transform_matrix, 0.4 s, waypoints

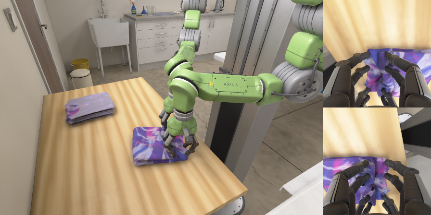R 229 27 40, 1 0 -100, -98 21 -1, 36, tips 18 -26 147, 18 26 147, -18 25 147, -18 -25 147. L 257 144 40, 0 0 -100, 98 -21 0, 35, tips 19 26 147, 18 -25 147, -18 -25 147, -18 28 146. Base. Camera 465 533 518, -28 -78 -57, -94 33 1
right matrix: -0.208 -0.978 0.007 0.229 -0.978 0.208 0.001 0.027 -0.002 -0.006 -1.000 0.040; gripper: 0.036; thumb: 0.018 -0.026 0.147; index: 0.018 0.026 0.147; middle: -0.018 0.025 0.147; ring: -0.018 -0.025 0.147
left matrix: 0.208 0.978 0.001 0.257 0.978 -0.208 0.000 0.144 0.000 0.001 -1.000 0.040; gripper: 0.035; thumb: 0.019 0.026 0.147; index: 0.018 -0.025 0.147; middle: -0.018 -0.025 0.147; ring: -0.018 0.028 0.146
base: 0.000 0.000 0.000

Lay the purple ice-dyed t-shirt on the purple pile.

right matrix: -0.209 -0.978 0.004 0.223 -0.978 0.209 0.002 0.028 -0.003 -0.004 -1.000 0.040; gripper: 0.045; thumb: 0.018 -0.031 0.147; index: 0.018 0.031 0.147; middle: -0.018 0.030 0.147; ring: -0.018 -0.030 0.147
left matrix: 0.208 0.978 0.000 0.251 0.978 -0.208 -0.001 0.145 -0.001 0.000 -1.000 0.039; gripper: 0.044; thumb: 0.019 0.030 0.147; index: 0.018 -0.030 0.147; middle: -0.018 -0.030 0.147; ring: -0.018 0.031 0.146
